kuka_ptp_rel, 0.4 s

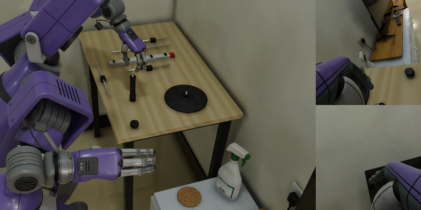R joints -7 37 117 136 110 -78 46, 244 -421 366, 72 42 -55, 67 -63 40, 96, tips 15 -12 123, 21 106 124, 4 106 125, -13 107 122. L joints 149 74 -104 129 100 -55 -1, 440 174 175, 0 0 -100, -58 82 0, 37, tips 15 -21 124, 24 -73 125, 6 -74 125, -10 -40 66. Torso joints 270. Base. Camera 79 -971 997, 29 71 -65, 94 -34 5

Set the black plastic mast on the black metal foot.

L: PTP_REL {A1 -4.08, A2 0.67, A3 -1.64, A4 0.56, A5 -4.26, A6 3.53, A7 -0.35}
